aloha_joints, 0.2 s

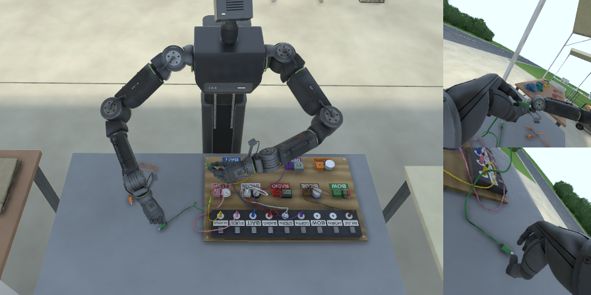R joints 43 54 -61 81 80 -39 -24, 556 -286 50, 2 0 -100, 77 64 1, 13, tips 14 21 90, 14 58 92, 5 36 63, -8 34 55, -18 33 50. L joints 70 34 -78 95 130 -26 15, 505 -75 329, -45 -83 -33, -86 50 -9, 2, tips 13 -28 104, 13 -48 106, 5 -37 53, -8 -36 47, -18 -35 43. Torso joints 812. Base. Camera 1261 -97 1436, -61 4 -79, 4 100 3
[1.221, 0.595, -1.356, 1.660, 2.270, -0.451, 0.268, 0.03, 0.013, -0.028, 0.104, 0.013, -0.048, 0.106, 0.005, -0.037, 0.053, -0.008, -0.036, 0.047, -0.018, -0.035, 0.043, 0.749, 0.941, -1.073, 1.418, 1.393, -0.681, -0.423, 0.16, 0.014, 0.021, 0.090, 0.014, 0.058, 0.092, 0.005, 0.036, 0.063, -0.008, 0.034, 0.055, -0.018, 0.033, 0.050, 0.812, 0.000, 0.000, 0.000]

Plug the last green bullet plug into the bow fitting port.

[1.220, 0.595, -1.355, 1.662, 2.270, -0.451, 0.267, 0.00, 0.014, -0.040, 0.101, 0.016, -0.035, 0.101, 0.005, -0.037, 0.053, -0.008, -0.036, 0.047, -0.018, -0.035, 0.043, 0.758, 0.883, -1.058, 1.287, 1.538, -0.730, -0.594, 0.17, 0.014, 0.021, 0.090, 0.014, 0.058, 0.092, 0.005, 0.036, 0.062, -0.008, 0.034, 0.054, -0.018, 0.033, 0.050, 0.813, 0.000, 0.000, 0.000]
